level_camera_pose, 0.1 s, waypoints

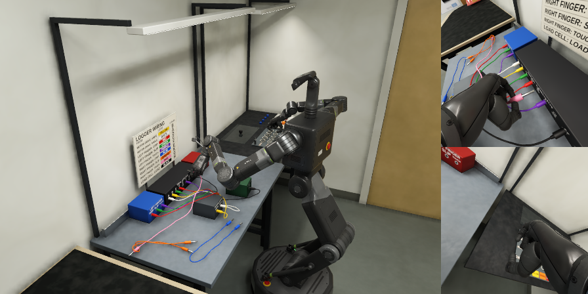R 375 948 2249, 0 100 0, -84 0 54, 16, tips 17 25 106, 17 69 107, 6 44 74, -10 40 66, -22 39 60. L -157 1010 1764, -20 94 26, 46 -14 88, 1, tips 18 -35 106, 19 -56 107, 7 -45 63, -10 -43 56, -22 -42 51. Base. Camera 1947, 0 43 90, 100 1 0
R594737812500600500416500554016t500500500i500500500m500500500r500500500l500500500 L461753691480594526546486588001t500500500i500500500m500500500r500500500l500500500 B500500500

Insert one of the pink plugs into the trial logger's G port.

R594737812500600500416500554017m500500501 L469771702489598519541488590000t503479488i504520486m500501501l501501500
